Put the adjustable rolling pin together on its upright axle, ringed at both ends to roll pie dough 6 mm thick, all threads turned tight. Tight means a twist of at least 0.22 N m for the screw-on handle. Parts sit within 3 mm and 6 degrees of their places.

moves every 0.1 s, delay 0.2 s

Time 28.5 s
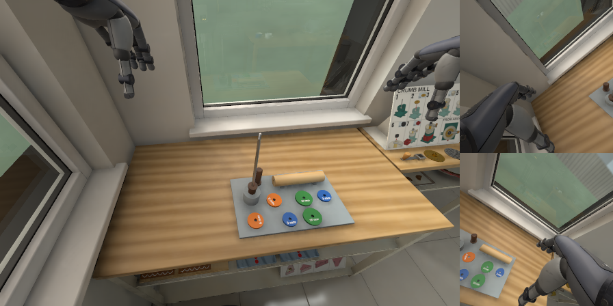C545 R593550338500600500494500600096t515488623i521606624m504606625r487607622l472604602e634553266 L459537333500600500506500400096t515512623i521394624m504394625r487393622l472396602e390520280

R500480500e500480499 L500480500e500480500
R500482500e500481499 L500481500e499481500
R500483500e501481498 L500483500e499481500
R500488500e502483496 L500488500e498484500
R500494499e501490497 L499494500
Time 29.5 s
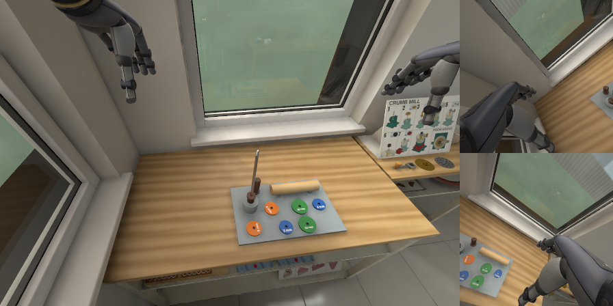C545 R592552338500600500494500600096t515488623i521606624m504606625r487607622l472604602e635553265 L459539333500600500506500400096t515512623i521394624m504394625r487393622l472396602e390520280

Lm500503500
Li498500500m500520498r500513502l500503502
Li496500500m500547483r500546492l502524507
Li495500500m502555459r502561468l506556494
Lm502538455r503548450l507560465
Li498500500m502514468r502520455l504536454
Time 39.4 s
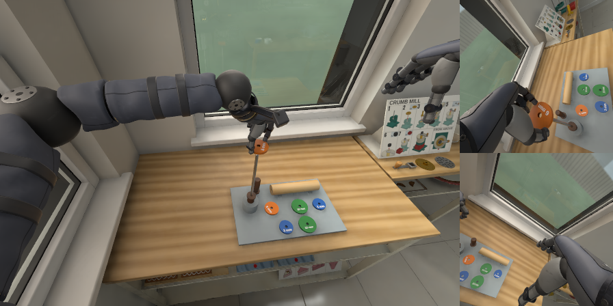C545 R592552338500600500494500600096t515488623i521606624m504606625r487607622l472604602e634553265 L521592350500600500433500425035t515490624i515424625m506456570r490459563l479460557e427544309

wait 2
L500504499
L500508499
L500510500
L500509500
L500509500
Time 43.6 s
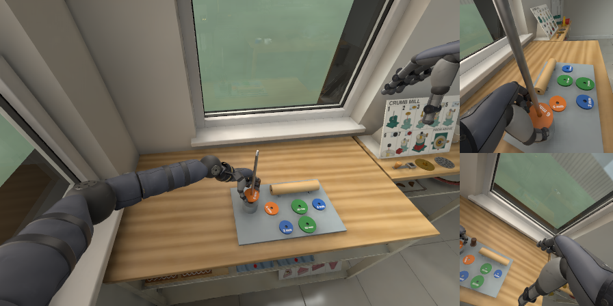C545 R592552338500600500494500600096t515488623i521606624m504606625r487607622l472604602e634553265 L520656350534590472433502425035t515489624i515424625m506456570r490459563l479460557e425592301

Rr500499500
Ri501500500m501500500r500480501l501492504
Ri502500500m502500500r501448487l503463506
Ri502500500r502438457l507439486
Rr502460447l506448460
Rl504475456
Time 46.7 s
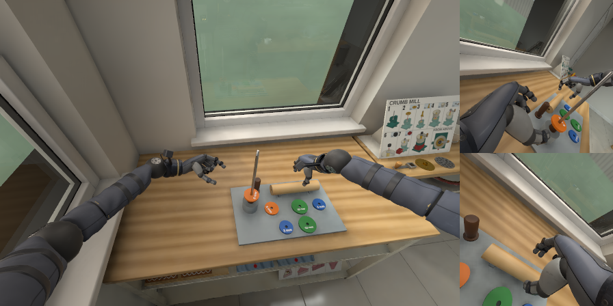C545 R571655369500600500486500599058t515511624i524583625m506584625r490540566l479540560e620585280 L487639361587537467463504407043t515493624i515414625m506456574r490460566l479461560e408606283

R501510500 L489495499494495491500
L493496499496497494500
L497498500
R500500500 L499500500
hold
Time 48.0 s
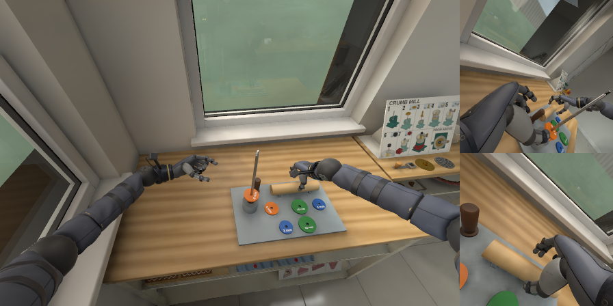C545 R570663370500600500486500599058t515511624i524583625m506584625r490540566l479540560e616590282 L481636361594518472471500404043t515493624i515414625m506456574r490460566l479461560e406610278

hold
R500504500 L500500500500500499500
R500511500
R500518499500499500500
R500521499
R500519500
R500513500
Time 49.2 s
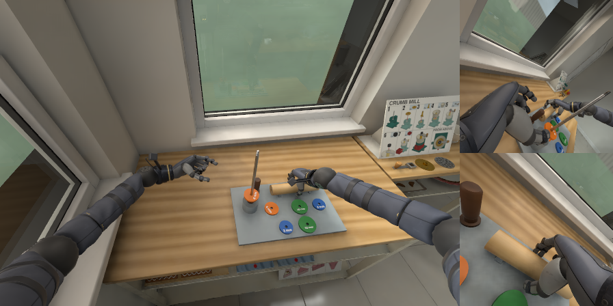C545 R571674370500600500485500599058t515511624i524583625m506584625r490540566l479540560e613595282 L481636361595517472471501404043t515493624i515414625m506456574r490460566l479461560e407611277

Rt500513500i500488500m500488500
Ri500488500m500488500
Rt500503500i500496500m500495500
Rt501510498i499496499m500497498r500500498l500500499
Rt502528492i499488497m499489496r500500497l500500497
Rt504542484i498480495m499481493r500500497
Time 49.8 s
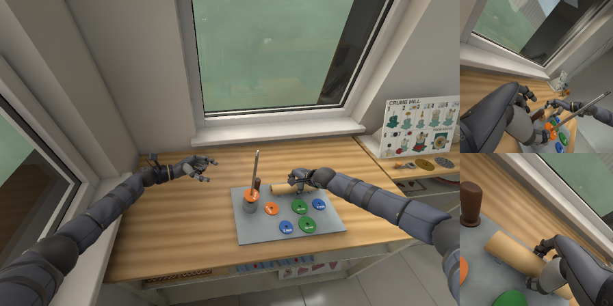C545 R571674370500600500485500599043t515518625i524575626m507575626r490540566l479540560e613595282 L481636361594517472471501404043t515493624i515414625m506456574r490460566l479461560e407611277

Ri498479494m499481493r500500497l501500497
Rt504542483i498475493m499477492r500500497
Rr500500497l501500498
Rr500500497l500500498
hold
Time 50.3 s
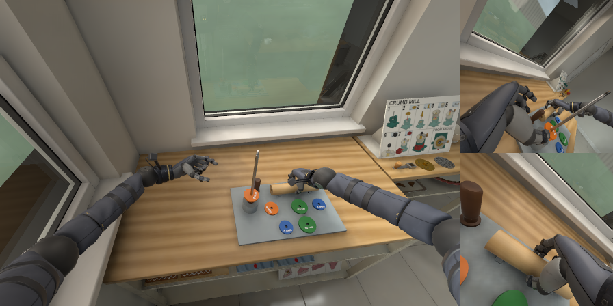C545 R571674370500600500485500599039t515521624i524575625m506575625r490540562l479540556e613595282 L481636361594517472471501404043t515493624i515414625m506456574r490460566l479461560e407611277

Ri497477494m500479493r500501497l500500498
R500499500t504541484i497478494m500480493l500501498
R500495500
R500488500t504539485i498478494r500501499l500501498
R499477500500500501500
R497467499499500502500i499479494m499480493r500501499l500501499
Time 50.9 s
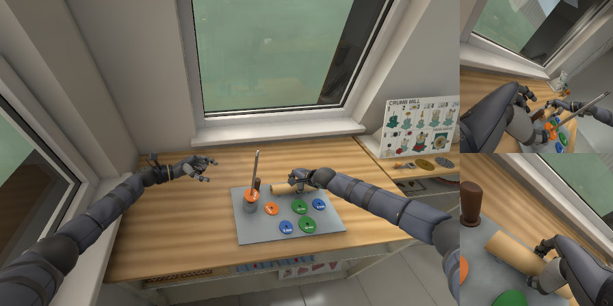C545 R571673370500600500485500599039t515521624i523574625m506574625r490541558l479541552e613595282 L481636361594517472471500404043t515493624i515414625m506456574r490460566l479461560e407611277

R492460496498500508500r499501499
R486457494497499515500r499501499
R483458492496498518500r500501499
R482457493496498518500e511483496
R482458493495498518500e510485495
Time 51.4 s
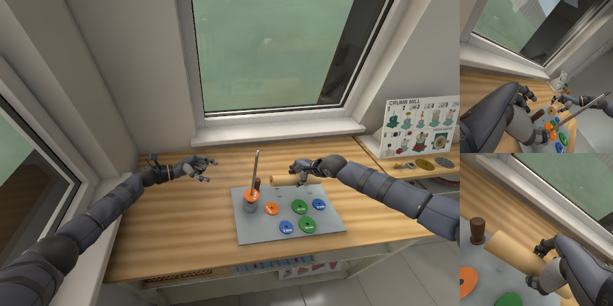C545 R567656368488599497485501599039t515521624i524574625m506574625r490542556l478542551e619588280 L481636361595517472471501404043t515493624i515414625m506456574r490460566l479461560e407611277

R482459493495498519500e508489495
R482459492496499519500
R482459492496499519500
R482460492496498518500
R482460492496498518500
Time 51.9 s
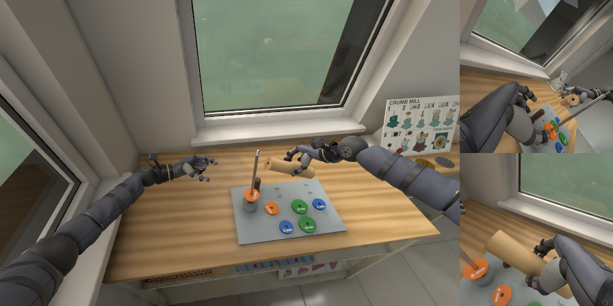C545 R556633364455589489481503598039t515521624i524574625m506574625r490543556l478542551e624580277 L481635360594517472471500404043t515493624i515414625m506456574r490460566l479461560e406611277

R481460493495498519500
R481460493495498519500
R481460492496499518500
R481461492496499518500
R481461492496498519500e499501501
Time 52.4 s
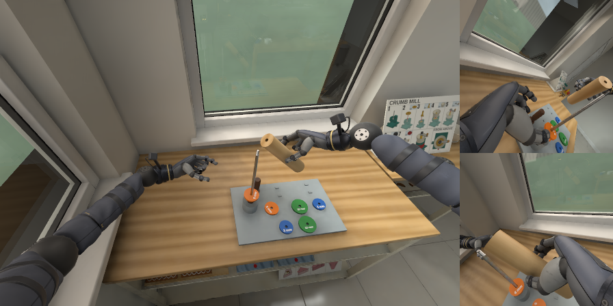C545 R544610359428567480476504597039t515521624i524574625m506575625r490543556l478542551e625580276 L481635361594517472471501404043t515493624i515414625m506456574r490460566l479461560e406611277

R480461492496498519500
R480461492496499518500
R480461492496498518500
R481461492496498518500
R480462492495498518500
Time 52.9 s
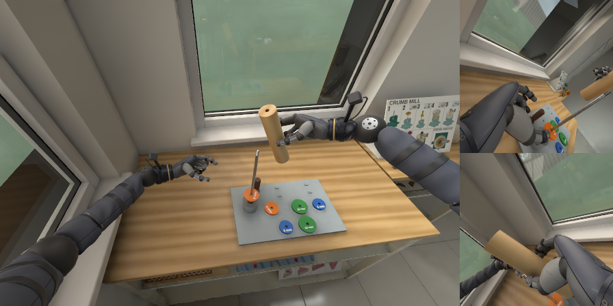C545 R533588354411537473472503596039t514521624i524574625m506575625r490543556l478542551e624581276 L481635361594517472471500404043t515493624i515414625m506456574r490460566l479461560e406611277

R481465492496499518500t506538486i498480495m500481494
R483472493497499516500
R489490496498499510500
R495505498499499504500
R499508499499500501500
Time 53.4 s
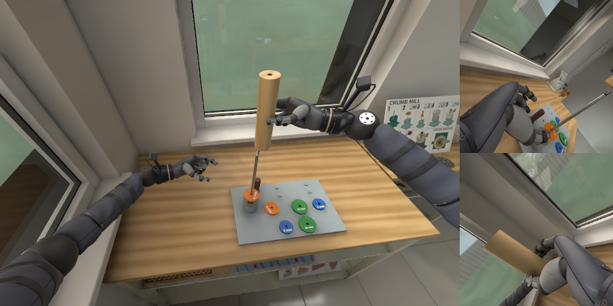C545 R523567350405504469469501595039t515521624i524574625m507575625r490543556l478542551e621587279 L481635361594517472471500404043t515493624i515414625m506456574r490460566l479461560e406611277

R500503499
hold
hold
hold
hold
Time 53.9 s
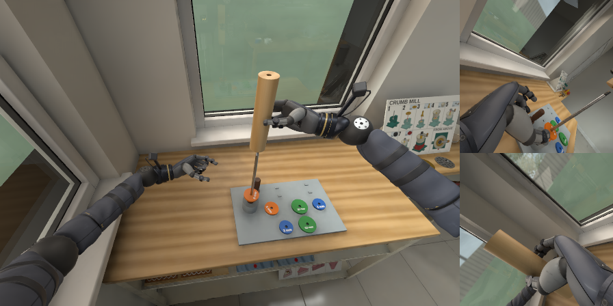C545 R521569350405500469469501595039t515521624i524574625m507575625r490543556l478542551e619589278 L481635361594517472471501404043t515493624i515414625m506456574r490460566l479461560e406611277

R502505499
R503509499
R502510499
R500509499e500502498
R499509499e500502498
R500510500e499504498
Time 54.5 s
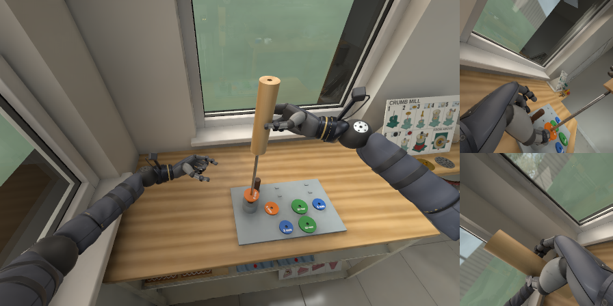C545 R522572349405500469469501595039t515521624i524574625m507575625r490543556l478542551e619591277 L481635361594517472471500404043t515493624i515414625m506456574r490460566l479461560e406611277

R500510500
R500509500
R500505499
hold
hold
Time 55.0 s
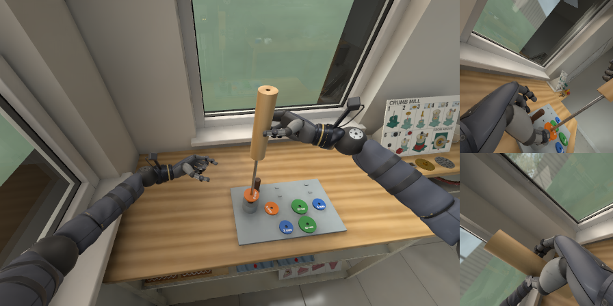C545 R522578349405500469469501595039t515521624i524574625m507575625r490543556l478542551e619593276 L481635361594517472471500404043t515493624i515414625m506456574r490460566l479461560e406611277

hold
R500512500
R499526500500500499500
R499538500
R499545500501500499500
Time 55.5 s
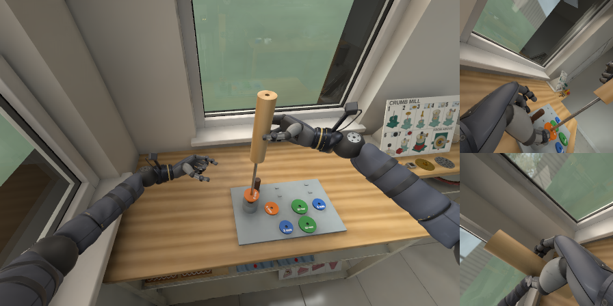C545 R522582349405501469469501595039t515521624i524574625m507575625r490543556l478542551e618595275 L481635361595517472471501404043t515493624i515414625m506456574r490460566l479461560e406611277

R499550500e487522492
R500551500500500500500e486521492
R500551499e484522493
R500550499e483522494
R500546499e483519496
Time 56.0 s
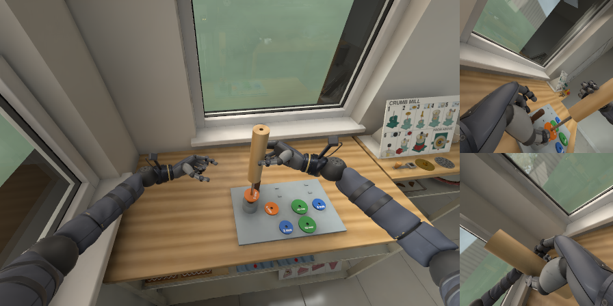C545 R522608350405502468468501595039t516521624i524574625m507574625r490543556l478542551e612606271 L481636361594517472471501404043t515493624i515414625m506456574r490460566l479461560e407611277

R500540500e484515497
R499529500
R499517499t506537486
R500507499
hold
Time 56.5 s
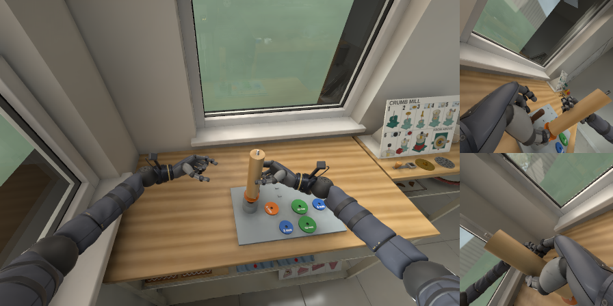C545 R522630349405501468468501595039t516521624i524574625m507574625r490543556l478542551e603616269 L481636361595517472471500404043t515493624i515414625m506456574r490460566l479461560e406611277

R500500500
hold
Rt503529491i498485497m499486496
Rt501510498i499495499m499495499
Rt500499500i500501500m500501500
Rt500498500i500502500m500502500
R502500500t500498500i500503500m500503500
R509499503501500497500t500497500i500504500m500504500
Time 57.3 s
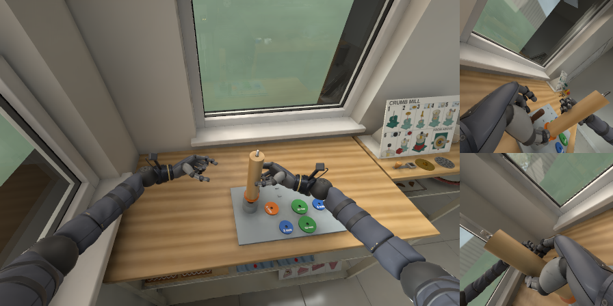C545 R522631349405502469469500595042t516519624i524575625m507575625r490543556l478542551e602617269 L481636361595517472471501404043t515493624i515414625m506456574r490460566l479461560e407611277

R517499506502500494500t500491500i500508500m500508500r500500503l500498504
R523498507502500493500t500493500i500505500m500505500r500499504l500499503
R525498507502500493500t499496500i500502500m499502500r500498507l501498506
R521498507502500494500t499500500r500499504l501500503
R514499504502500495500r499501503l500500503
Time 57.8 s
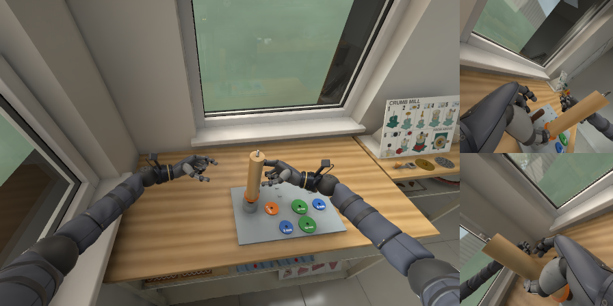C545 R528631351405509469469501595057t516511624i524583625m507583625r490542558l478540554e606613270 L481636361595517472471501404043t515493624i515414625m506456574r490460566l479461560e407611277

R506499502501500497500r500500502l500500502
R502499501r500500502l500499503
Rl501500501
Rr500499501l501500501
Rr500499501
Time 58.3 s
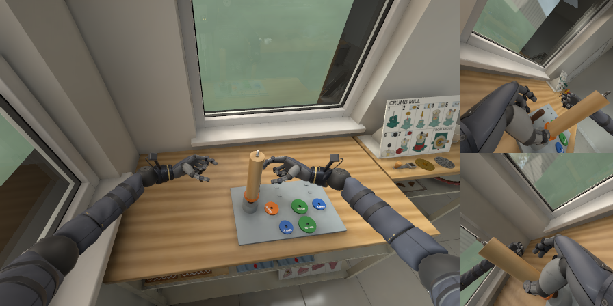C545 R535630354406517469469501595057t515511624i524583625m506583625r490541564l478539559e609610271 L481636361595517472471501404043t515493624i515414625m506456574r490460566l479461560e407611277

Rt500498501i499503501m500495498
Rt500491501i496511501m499481489
Rt500483500i494518500m499468472
Rt500481498i494518498m500468461
Rt500487497i495511497m502482463r500500501
hold
Rt500497499
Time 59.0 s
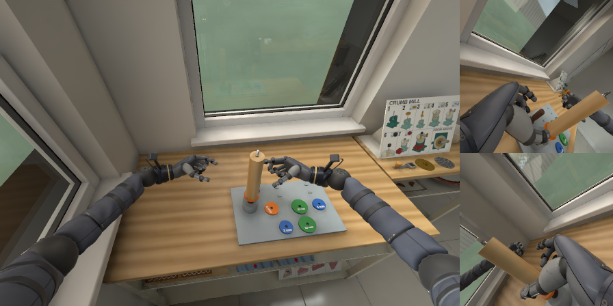C545 R535630354406517469469501595066t515494625i518601625m505550597r490540565l479539560e609610271 L481636361595517472471501404043t515493624i515414625m506456574r490460566l479461560e407611277

Rm500500497
Rt500510501i499496501
R500502499501500496500t500517502i499488502
R501505498502500492500t500516501i500489501
R503508497503501488500t500506500i500487500e512488500
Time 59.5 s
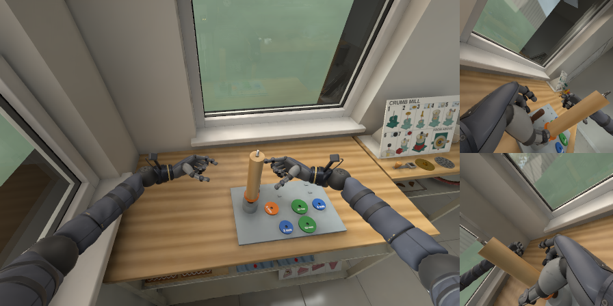C545 R535630354406517469469501595069t515490623i515605624m506544574r490540566l479539560e609610271 L481636361595517472471501404043t515493624i515414625m506456574r490460566l479461560e407611277

R503510497504501485500t500505500i500495500e514485499
R503511497505501484500i500494500e514485500
R502511497505501483500t500510500i500492501m500500499r500500499l500500499e513485501
R502512496505501482500t500501500i500497500m500499500r499500500l500499500
R502511496505501483500m500500501r499500500
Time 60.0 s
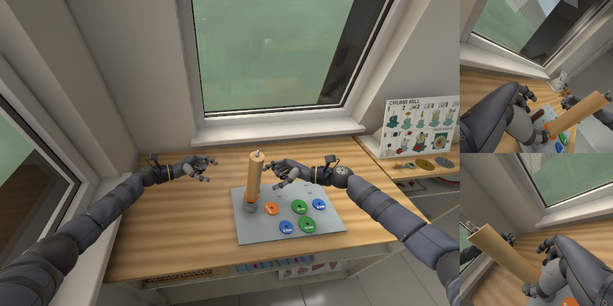C545 R536636353412540472470501595045t515506624i515589625m506544574r490540566l479539560e614604271 L481635361594517472471501404043t515493624i515414625m506456574r490460566l479461560e406611278

R502511496505501483500r500500501
R502511496505500483500
R502512496505500483500l500501500
R502513496504501482500m500500499
R502512497505501482500
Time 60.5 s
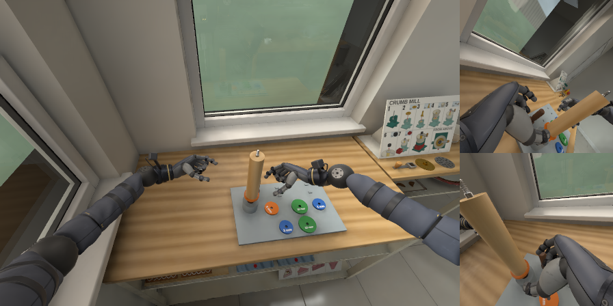C545 R538643351430568479472501596042t515508624i515586625m506544575r490540566l479538560e620595272 L481635361594517472471501404043t515493624i515414625m506456574r490460566l479461560e406611278

R502512497505501483500
R502513496505501483500r500500499
R501513496505501482500
R501513496505501482500
R501513497505501483500e493506505
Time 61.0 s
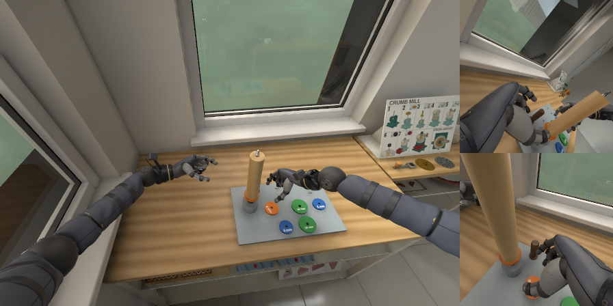C545 R540651349455589487474501597043t515507624i515586625m506544574r490540566l478539560e621591274 L481635361595517472471501404043t515493624i515414625m506456574r490460566l479461560e406611277

R501513497505501483500
R501514497505501483500
R501518496504501484500
R501520497504500486500
R501520498503500491500
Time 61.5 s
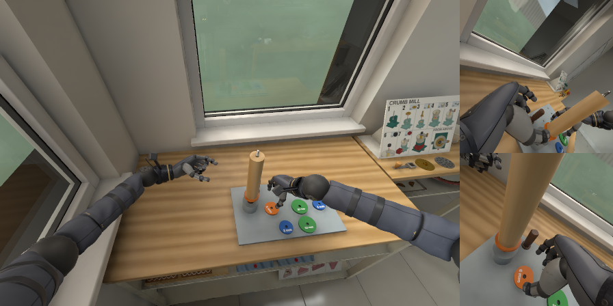C545 R542659348486599497476500597043t515507624i515586625m506544574r490540566l478539560e617596276 L481635361595517472471501404043t515493624i515414625m506456574r490460566l479461560e407611277

R500517499
R500510500
hold
hold
hold
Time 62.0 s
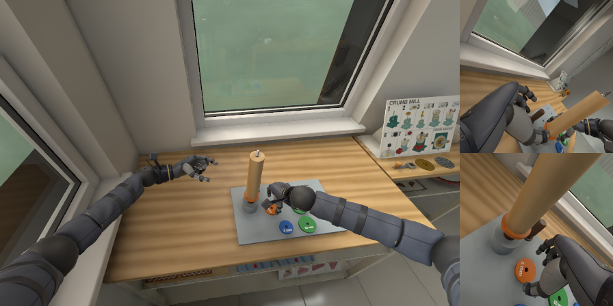C545 R543668347500600501477499597043t515507624i515586625m506544574r490540566l478539560e613601276 L481635361594517472471501404043t515493624i515414625m506456574r490460566l479461560e407611277

R500511499
R500521499
R500521500
R500515500500501500500
R500508500
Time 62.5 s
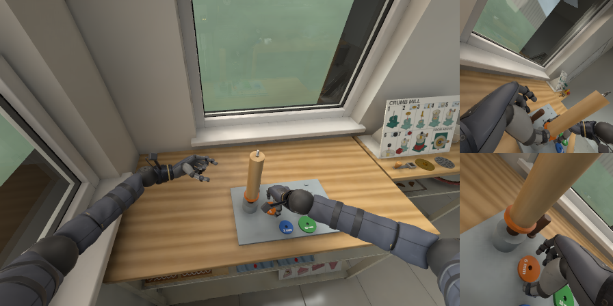C545 R543674347499600501477499597043t515507624i515586625m506544574r490540566l478539560e612603276 L481635361594517472471501404043t515493624i515414625m506456574r490460566l479461560e406611277

R500503500
hold
hold
Rt500504500i500495500
hold
Ri500495500
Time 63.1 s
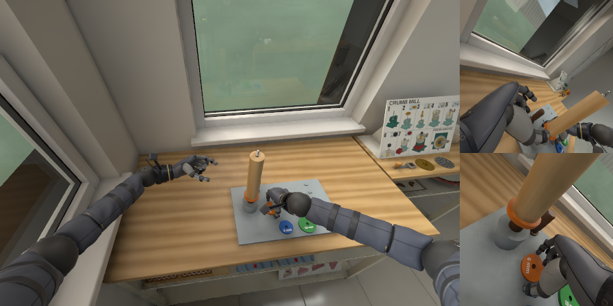C545 R543677347499600501478499597043t515507624i515586625m506544574r490540566l478539560e610605276 L481635361595517472471501404043t515493624i515414625m506456574r490460566l479461560e407611278

Rt500504500i500495500
Rt500504500i500495500
Rt500505500i500495500
Ri500495500
Rt500505500i500495500
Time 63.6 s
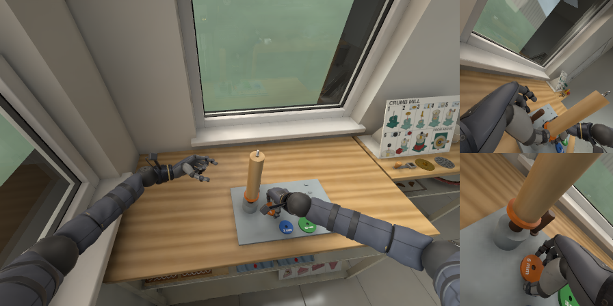C545 R543677347499600501477499597037t515510624i515579625m506544574r490540566l478539560e610605276 L481635361595517472471501404043t515493624i515414625m506456574r490460566l479461560e407611278

Rt500502500i500498500
Rt501503500i501497500m500500499r500500499l501500499
Rt501504500i501496500m500500498r500500498l501500498
Rm500500497r500500497l500500498
Rt500504500l500500498
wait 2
R500497499
R500491499
R500480500e506489504
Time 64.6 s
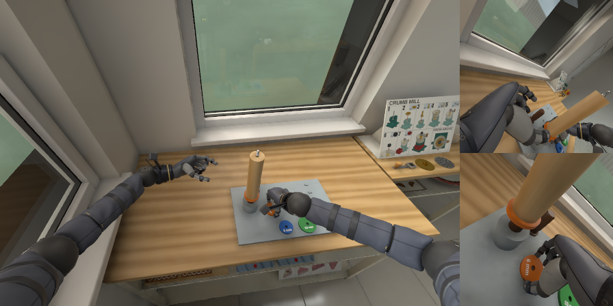C545 R543677347499600501478499597034t515511624i515577626m506544571r490540563l479540557e610605276 L481635361595517472471501404043t515493624i515414625m506456574r490460566l479461560e407611278

R500470501
R498459502500499500500
R497452503
R496449504499499500500
R496449505499499500500
